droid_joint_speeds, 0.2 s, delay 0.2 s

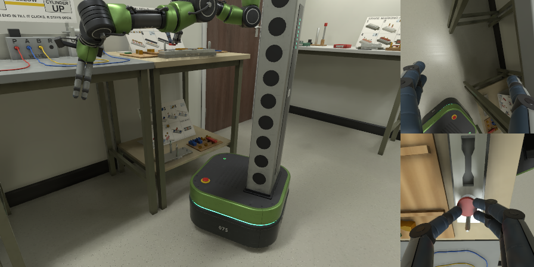R joints -44 -3 118 -36 -89 -123, 410 8 932, 6 4 -100, -94 33 -5, 17, tips 0 -17 145, 12 17 146, -12 17 147. L joints 68 7 80 61 -91 66, 387 588 822, 44 6 -90, 72 -62 31, 126, tips 0 75 145, 12 -74 147, -12 -74 147. Torso joints 679. Base. Camera -309 1108 974, 42 -82 -39, -89 -46 1

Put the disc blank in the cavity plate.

[-0.01, 0.01, -0.02, 0.00, 0.00, 0.01, 0.99, 0.000, 0.000, 0.000, 0.000, 0.000, 0.000, 0.000, 0.000, 0.000, 0.00, 0.01, -0.02, 0.00, 0.00, 0.00, 0.00, 0.000, 0.000, 0.000, 0.000, 0.000, 0.000, 0.000, 0.000, 0.000, 0.000, 0.000, 0.000, 0.00]
